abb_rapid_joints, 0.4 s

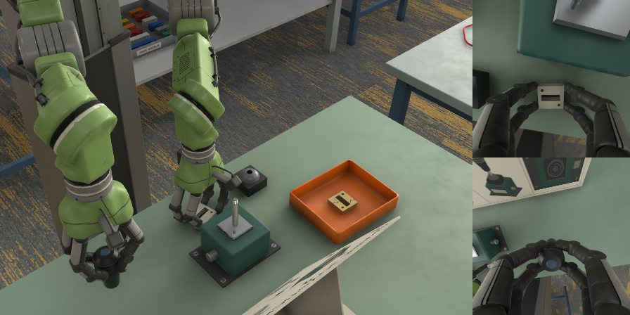R joints 34 -29 82 57 125 141 -155, 393 -405 161, 0 0 -100, -40 -91 0, 12, tips 19 -14 145, 18 15 145, -18 14 145, -18 -13 145. L joints -51 -1 39 55 142 114 -81, 358 -140 15, 0 0 -100, -7 -100 0, 40, tips 18 27 147, 18 -29 147, -18 -28 147, -18 28 147. Torso joints 828. Base. Camera 854 -740 827, -43 62 -65, 82 57 0
T_ROB_R: MoveAbsJ [33.5,-29.0,81.6,57.3,125.0,141.5,-154.7], vmax, fine, tool0;
T_ROB_R: g_MoveTo 12.2;
T_ROB_R: Set_thumb [18.5,-13.5,144.9];
T_ROB_R: Set_index [18.4,14.6,145.2];
T_ROB_R: Set_middle [-18.4,13.8,144.8];
T_ROB_R: Set_ring [-18.4,-12.6,145.1];
T_ROB_L: MoveAbsJ [-50.5,-1.2,39.4,55.1,142.4,113.9,-80.9], vmax, fine, tool0;
T_ROB_L: g_MoveTo 39.5;
T_ROB_L: Set_thumb [18.5,26.5,146.7];
T_ROB_L: Set_index [18.4,-29.0,146.8];
T_ROB_L: Set_middle [-18.4,-27.8,146.7];
T_ROB_L: Set_ring [-18.4,28.3,146.7];
Set_torso [827.7];
Set_base [0.0,0.0,0.0];

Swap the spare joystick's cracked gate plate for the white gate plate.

T_ROB_R: MoveAbsJ [33.5,-29.0,81.7,57.3,125.0,141.5,-154.7], vmax, fine, tool0;
T_ROB_R: g_MoveTo 0.0;
T_ROB_R: Set_thumb [16.2,6.6,134.8];
T_ROB_R: Set_index [25.4,-15.4,129.2];
T_ROB_R: Set_middle [-11.4,-14.2,129.8];
T_ROB_R: Set_ring [-11.4,15.4,130.1];
T_ROB_L: MoveAbsJ [-50.6,-1.3,39.3,55.1,142.5,113.7,-80.8], vmax, fine, tool0;
T_ROB_L: g_MoveTo 21.0;
T_ROB_L: Set_thumb [18.5,3.4,138.0];
T_ROB_L: Set_index [18.4,3.7,134.4];
T_ROB_L: Set_middle [-18.4,4.7,134.1];
T_ROB_L: Set_ring [-18.4,-3.7,134.1];
Set_base [0.1,-0.1,0.0];
